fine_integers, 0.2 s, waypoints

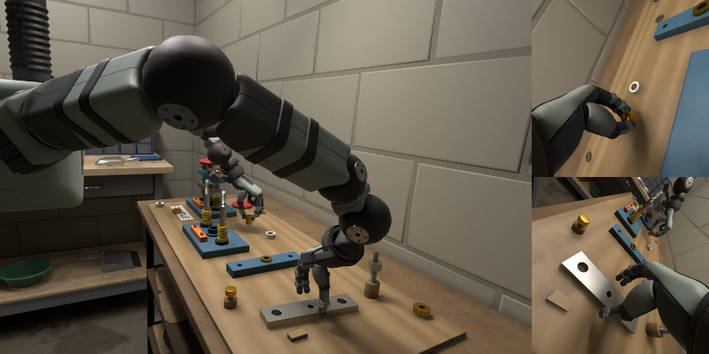R 478 -376 42, 0 0 -100, 13 99 0, 54, tips 12 6 105, 20 72 106, 5 73 106, -8 34 55. L 549 29 59, 0 0 -100, -86 50 0, 13, tips 13 -24 105, 21 -49 106, 6 -50 105, -9 -36 47. Base. Camera 146 -787 353, 47 86 -19, 88 -47 6
47848,-37558,4228,2057,31307,21,5372,1230,631,10500,2029,7247,10572,508,7279,10575,-829,3358,5496,54869,2921,5915,15651,-27228,-48,1308,1278,-2382,10460,2060,-4885,10574,557,-5016,10533,-879,-3559,4744,0,0,0

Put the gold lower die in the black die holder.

47832,-37556,4245,2057,31305,23,5392,1235,625,10500,2027,7268,10571,504,7299,10577,-829,3352,5440,54138,2708,7341,15654,-27229,-37,25,1447,-3586,10148,1877,-4122,10295,529,-4526,10325,-877,-3562,4735,6,7,1
